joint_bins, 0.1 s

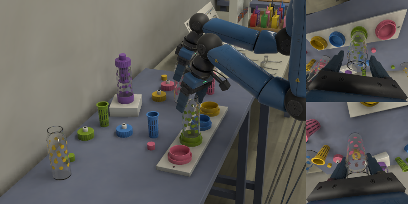R joints 0 7 96 0 -83 0, 559 -213 126, 35 0 -94, -1 100 0, 57. L joints -23 -8 119 0 -90 0, 422 70 156, 32 -14 -94, 39 92 0, 77. Torso joints 768. Base. Camera 2 1284 793, 37 -82 -44, -92 -39 -4

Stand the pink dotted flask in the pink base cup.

124 130 132 128 123 128 129 128 132 137 128 116 128 209 128 128 128 128
